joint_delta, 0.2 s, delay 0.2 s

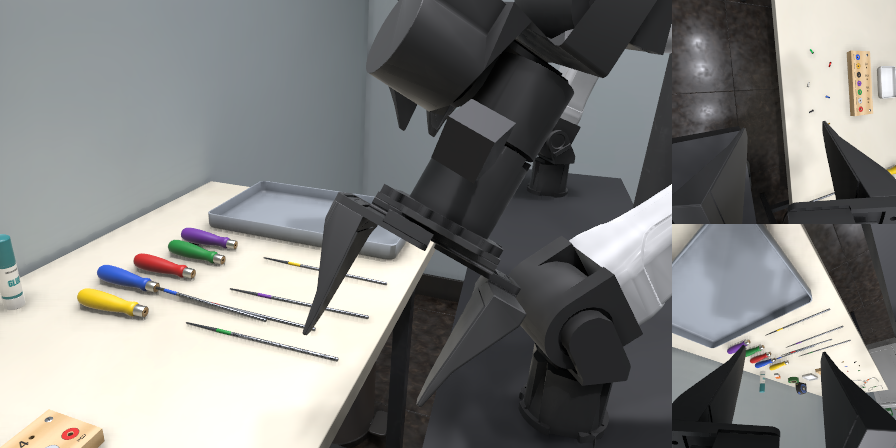R joints 28 -22 122 49 76 -14, 274 -149 990, 32 45 -84, -73 68 9, 75. L joints -28 -56 144 62 97 -119, 192 440 982, 38 35 -86, 92 -5 38, 75. Camera 128 702 1176, 29 -88 -39, -95 -32 1

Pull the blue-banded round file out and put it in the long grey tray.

R500502500496497512496 L539516499496513548497
